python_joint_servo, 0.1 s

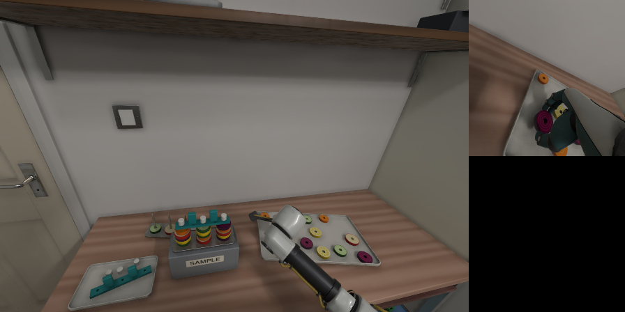R joints 3 43 114 14 -87 57, 439 -458 35, 0 1 -100, 72 -69 -1, 42, tips 15 17 124, 24 74 125, 6 75 125, -10 40 65, -21 39 59. Torso joints 292. Base. Camera 109 -53 622, 76 -48 -44, -52 -86 4
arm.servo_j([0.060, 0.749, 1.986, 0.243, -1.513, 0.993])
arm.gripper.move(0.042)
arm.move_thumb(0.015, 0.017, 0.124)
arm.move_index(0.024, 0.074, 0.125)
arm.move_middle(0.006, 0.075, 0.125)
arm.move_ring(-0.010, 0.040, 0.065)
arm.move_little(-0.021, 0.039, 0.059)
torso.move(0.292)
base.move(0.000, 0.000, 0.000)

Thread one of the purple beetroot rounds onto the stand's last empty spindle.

arm.servo_j([0.248, 0.643, 1.975, 0.169, -1.705, 0.921])
arm.gripper.move(0.026)
arm.move_thumb(0.016, 0.029, 0.123)
arm.move_index(0.023, 0.070, 0.125)
arm.move_middle(0.006, 0.070, 0.124)
arm.move_ring(-0.010, 0.040, 0.063)
arm.move_little(-0.020, 0.039, 0.057)
